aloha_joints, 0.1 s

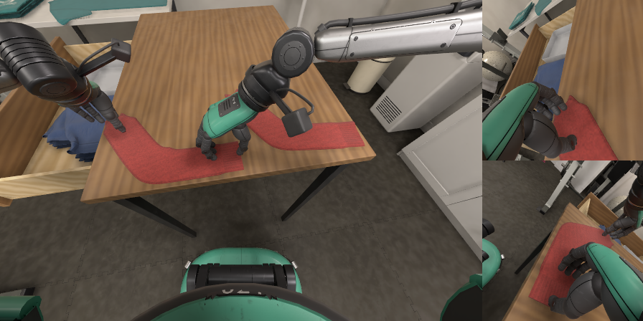R joints 120 37 -108 118 117 -44 -30, 383 33 874, -1 0 -100, -14 99 0, 43, tips 15 18 124, 21 76 125, 4 76 125, -12 77 121, -27 78 110. L joints 99 78 -86 130 52 -93 94, 479 316 872, 1 -1 -100, -74 -67 0, 43, tips 15 -18 124, 21 -76 125, 4 -76 125, -13 -76 121, -28 -78 109. Torso joints 163. Base. Head 0 46. Camera 176 0 1187, 51 0 -86, 0 -100 0
[1.720, 1.357, -1.497, 2.273, 0.906, -1.615, 1.636, 0.45, 0.015, -0.018, 0.124, 0.021, -0.076, 0.125, 0.004, -0.076, 0.125, -0.013, -0.076, 0.121, -0.028, -0.078, 0.109, 2.102, 0.653, -1.879, 2.063, 2.038, -0.762, -0.515, 0.45, 0.015, 0.018, 0.124, 0.021, 0.076, 0.125, 0.004, 0.076, 0.125, -0.012, 0.077, 0.121, -0.027, 0.078, 0.110, 0.163, 0.000, 0.000, 0.000, 0.001, 0.801]

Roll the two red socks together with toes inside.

[1.709, 1.357, -1.507, 2.276, 0.889, -1.604, 1.648, 0.45, 0.015, -0.017, 0.124, 0.021, -0.076, 0.125, 0.004, -0.076, 0.125, -0.013, -0.076, 0.121, -0.028, -0.079, 0.109, 2.093, 0.645, -1.892, 2.061, 2.025, -0.746, -0.515, 0.45, 0.015, 0.017, 0.124, 0.021, 0.076, 0.125, 0.004, 0.076, 0.125, -0.012, 0.076, 0.121, -0.027, 0.079, 0.110, 0.162, 0.000, 0.000, 0.000, 0.001, 0.799]
